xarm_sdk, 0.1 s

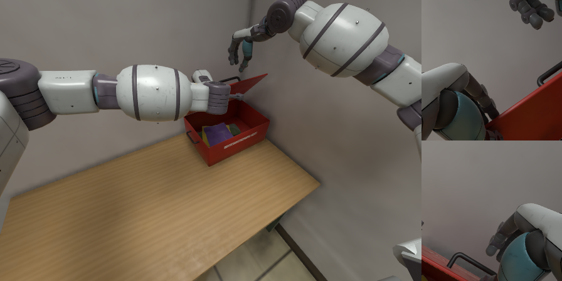R 788 -279 1289, 22 6 -97, 92 31 23, 34, tips 22 30 153, 30 85 155, 6 85 155. L 764 -108 1189, 61 10 -79, -78 -11 -62, 20, tips 22 -36 154, 30 -76 155, 6 -76 155. Base. Head -12 45. Camera 114 -17 1546, 69 -15 -71, -21 -98 0
right.set_servo_cartesian([788.2, -278.6, 1288.6, 166.8, 0.7, 108.4])
right.set_gripper_position(246)
right.move_thumb(21.6, 30.4, 153.5)
right.move_index(29.9, 85.2, 154.7)
right.move_middle(5.6, 85.3, 154.8)
left.set_servo_cartesian([763.5, -108.5, 1189.0, -141.9, 0.5, -81.4])
left.set_gripper_position(140)
left.move_thumb(21.6, -36.0, 154.2)
left.move_index(29.9, -76.0, 154.9)
left.move_middle(6.2, -76.1, 154.7)
base.move(0.0, 0.0, 0.0)
head.move(-12.1, 45.0)

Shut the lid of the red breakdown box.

right.set_servo_cartesian([805.9, -273.7, 1281.4, 169.8, 0.7, 108.4])
right.set_gripper_position(238)
right.move_thumb(21.4, 30.4, 153.4)
right.move_index(29.9, 84.4, 154.7)
right.move_middle(5.6, 84.6, 154.8)
left.set_servo_cartesian([764.7, -108.3, 1188.5, -141.9, 0.4, -81.4])
left.set_gripper_position(30)
left.move_thumb(21.6, -42.0, 153.2)
left.move_index(29.9, -76.2, 155.0)
left.move_middle(6.2, -76.1, 154.8)
base.move(0.0, -0.1, 0.0)
